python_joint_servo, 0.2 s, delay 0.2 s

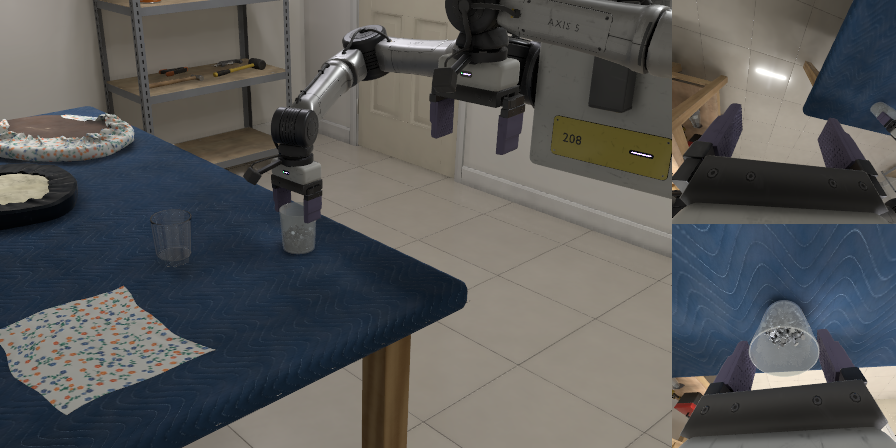R joints 106 99 -124 118 79 -76 21, 318 -525 85, 0 0 -100, 0 -100 0, 75. L joints 110 13 -86 96 111 -97 84, 448 -29 377, 0 0 -100, 0 -100 0, 94. Torso joints 372. Base. Camera 1284 527 684, -65 -64 -41, -70 72 -1
right.servo_j([1.855, 1.726, -2.157, 2.057, 1.384, -1.324, 0.365])
right.gripper.move(0.075)
left.servo_j([1.928, 0.228, -1.498, 1.668, 1.934, -1.684, 1.474])
left.gripper.move(0.094)
torso.move(0.372)
base.move(0.000, 0.000, 0.000)

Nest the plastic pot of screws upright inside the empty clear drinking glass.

right.servo_j([1.895, 1.746, -2.003, 2.069, 1.467, -1.501, 0.338])
right.gripper.move(0.073)
left.servo_j([1.928, 0.227, -1.498, 1.667, 1.934, -1.684, 1.473])
